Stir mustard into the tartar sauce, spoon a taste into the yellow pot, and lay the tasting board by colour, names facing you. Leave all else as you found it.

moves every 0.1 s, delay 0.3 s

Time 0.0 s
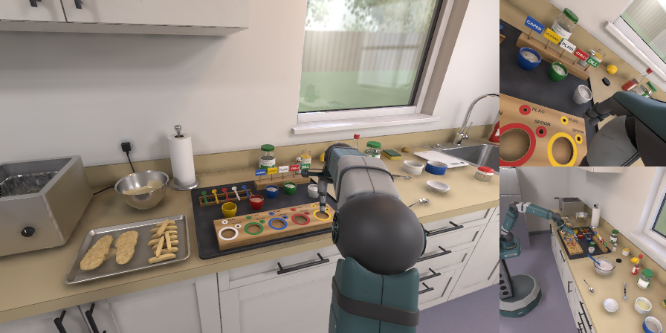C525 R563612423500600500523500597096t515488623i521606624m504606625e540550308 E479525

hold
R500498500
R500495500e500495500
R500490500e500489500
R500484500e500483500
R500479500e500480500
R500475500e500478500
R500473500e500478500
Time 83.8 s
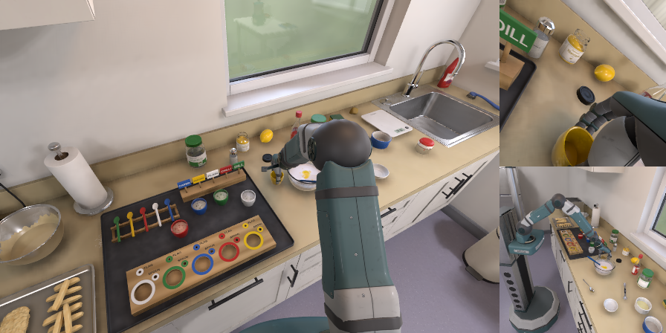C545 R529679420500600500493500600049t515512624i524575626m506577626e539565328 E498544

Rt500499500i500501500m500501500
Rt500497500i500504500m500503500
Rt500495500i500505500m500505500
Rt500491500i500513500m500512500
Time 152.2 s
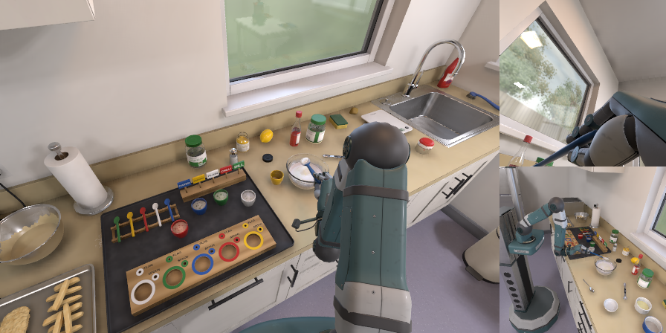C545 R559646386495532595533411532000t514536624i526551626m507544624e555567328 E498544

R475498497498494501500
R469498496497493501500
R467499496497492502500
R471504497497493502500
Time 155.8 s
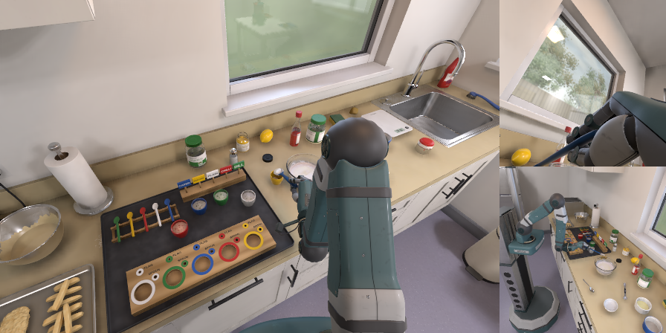C545 R539652386480548585529419552000t514536624i526551626m507544624e545562325 E498544

R493474534469496490500
R493476537468495491500
R492480540468495492500
R491486541468493492500
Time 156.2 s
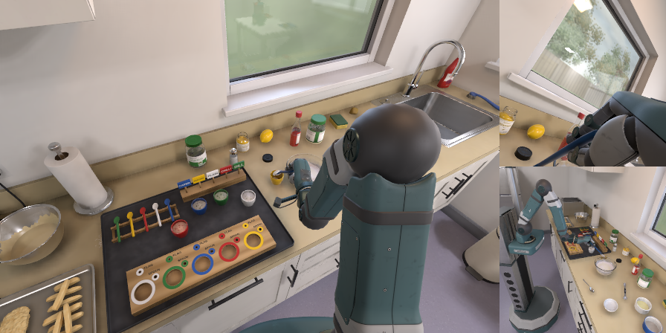C545 R536645395484575565518438576000t514536624i526551626m507544624e543544303 E498544

R490492541468491491500
R489496541470489490500
R487499540472488491500
R487502535476488492500
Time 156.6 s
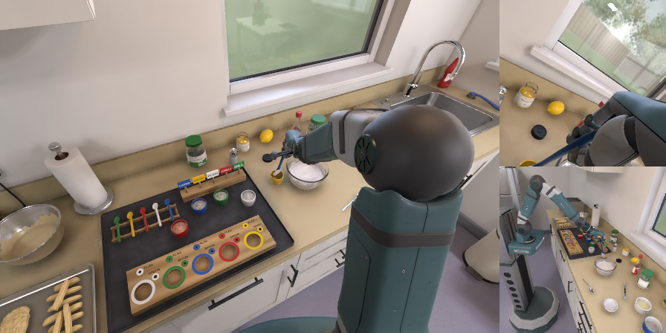C545 R533637410492596525506475597000t514536624i526551626m507544624e542541298 E498544

R488503528480489494500
R493501516489493496500
R498496506496497499500
R500478500
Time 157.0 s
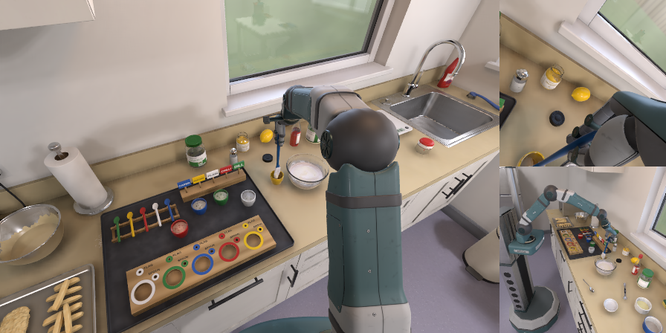C545 R529637424504599485489515598000t514536624i526551626m507544624e540556319 E498544

R500468499
R500493500
R500522500
R500508501
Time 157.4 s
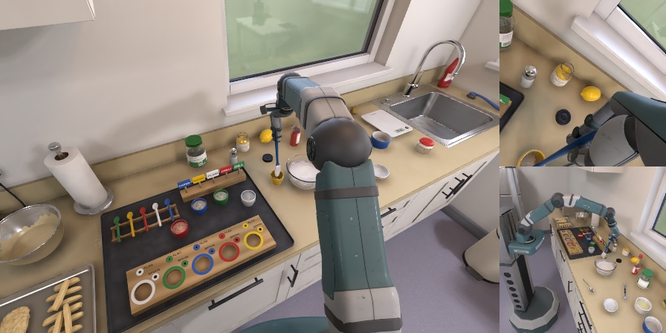C545 R527635428509596475483526595000t514536624i526551626m507544624e538564326 E498544

R500479501
R500491499
R500524499
R500530501
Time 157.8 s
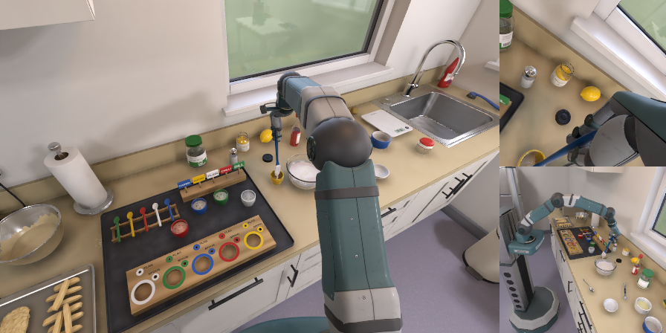C545 R527635427509596475483526595000t514536624i526551626m507544624e538564326 E498544

R500514501
hold
hold
hold
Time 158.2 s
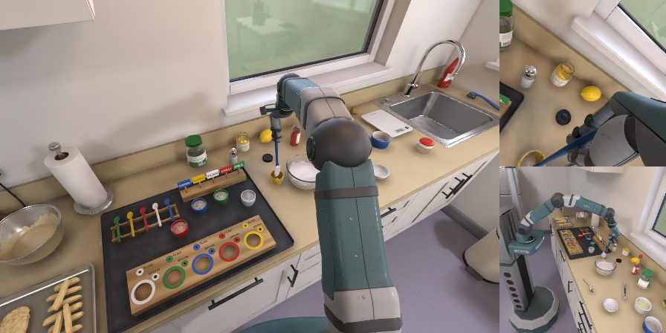C545 R527638428509596475483526595000t514536624i526551626m507544624e538564326 E498544

hold
hold
hold
hold
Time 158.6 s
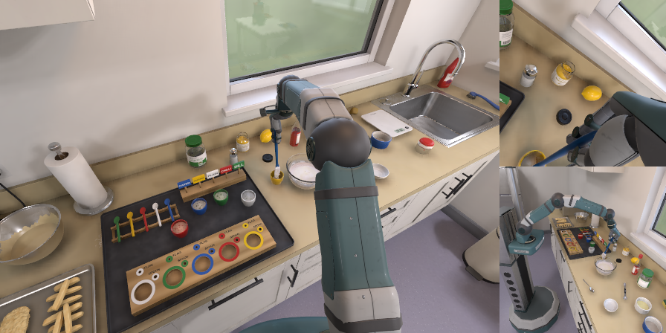C545 R527639428509597475483526595000t514536624i526551626m507544624e538564327 E498544

hold
hold
hold
hold
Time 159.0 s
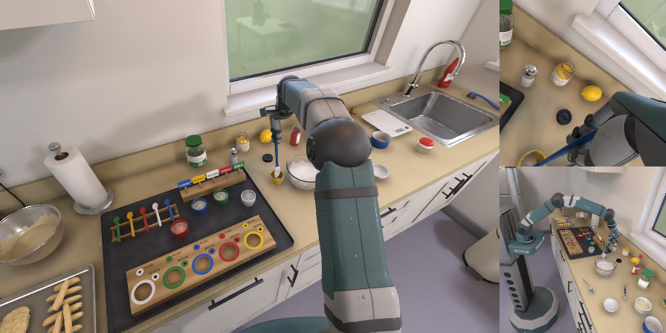C545 R527638428509597475483526595000t514536624i526551626m507544624e538564327 E498544

hold
hold
hold
R500473500
